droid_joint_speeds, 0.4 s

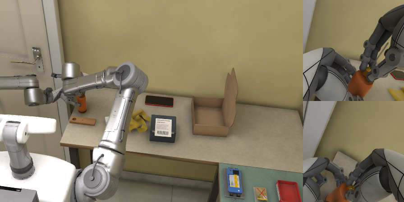R joints 117 36 -110 103 75 -61 105, 696 8 123, 0 0 -100, 99 -15 0, 5, tips 17 39 134, 26 62 135, 7 60 134, -11 46 60. L joints 86 56 -92 93 -127 7 -64, 697 17 70, 3 -87 -50, -100 -3 -1, 33, tips 15 -26 134, 26 -76 135, 6 -75 135, -11 -47 60. Torso joints 551. Base. Camera -602 -423 1241, 76 5 -65, 12 -99 6

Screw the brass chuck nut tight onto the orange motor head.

[-0.20, 0.32, 0.13, -0.04, 0.34, 1.01, -2.10, 1.00, 0.000, 0.000, 0.000, 0.000, 0.000, 0.000, 0.000, 0.000, 0.000, 0.000, 0.000, 0.000, 0.00, 0.00, 0.00, 0.00, 0.00, 0.00, 0.00, 0.82, 0.000, 0.000, 0.000, 0.000, 0.000, 0.000, 0.000, 0.000, 0.000, 0.000, 0.000, 0.000, 0.001, 0.000, 0.000, 0.000]
